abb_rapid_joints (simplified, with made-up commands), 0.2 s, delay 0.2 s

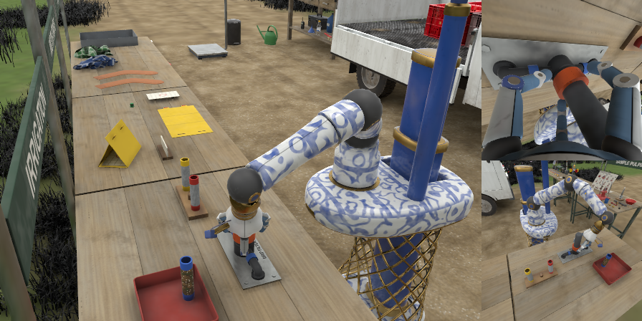R joints -60 55 -47 75 16 80 123, 497 201 67, -13 -44 -89, -26 -85 46, 71, tips 0 -26 146, 45 26 146, -45 26 147. Torso joints 465. Base. Camera 764 1032 743, -26 -85 -46, -95 30 0
MoveAbsJ [-59.6,55.4,-46.7,75.4,16.2,80.0,123.3], v10, fine, tool0;
g_MoveTo 71.1;
Set_thumb [0.0,-26.4,146.4];
Set_index [45.1,25.8,146.4];
Set_middle [-45.2,26.3,147.0];
Set_torso [465.2];
Set_base [0.0,0.0,0.0];

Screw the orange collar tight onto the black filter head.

MoveAbsJ [-73.6,37.3,-44.2,106.7,-3.6,43.5,90.1], v800, fine, tool0;
g_MoveTo 71.2;
Set_thumb [0.0,-26.6,146.5];
Set_index [45.1,25.9,146.3];
Set_middle [-44.9,26.4,146.8];
Set_base [0.1,0.1,0.0];
